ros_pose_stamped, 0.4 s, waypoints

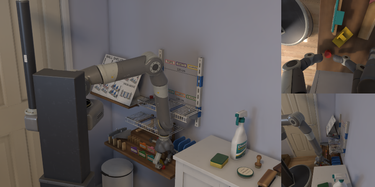R 419 -353 24, 0 0 -100, 90 -44 0, 28, tips 0 -27 158, 30 124 157, 0 24 160, -30 125 157. Base. Camera -1366 -697 1131, 91 25 -34, 26 -97 0
pose: {position: {x: 0.4186, y: -0.3534, z: 0.0242}, orientation: {x: 0.847, y: 0.531, z: 0.000, w: 0.001}}
gripper: {position: 0.0279}
thumb: {thumb_x: 0.0000, thumb_y: -0.0270, thumb_z: 0.1577}
index: {index_x: 0.0303, index_y: 0.1245, index_z: 0.1571}
middle: {middle_x: 0.0000, middle_y: 0.0242, middle_z: 0.1603}
ring: {ring_x: -0.0303, ring_y: 0.1247, ring_z: 0.1567}
base: {forward: 0.0000, left: 0.0000, turn_left: 0.000}

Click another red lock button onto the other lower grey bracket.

pose: {position: {x: 0.4186, y: -0.3534, z: 0.0142}, orientation: {x: 0.845, y: 0.534, z: 0.002, w: -0.002}}
gripper: {position: 0.0277}
thumb: {thumb_x: 0.0000, thumb_y: -0.0266, thumb_z: 0.1576}
index: {index_x: 0.0303, index_y: 0.1255, index_z: 0.1565}
middle: {middle_x: 0.0000, middle_y: 0.0240, middle_z: 0.1598}
ring: {ring_x: -0.0303, ring_y: 0.1251, ring_z: 0.1573}
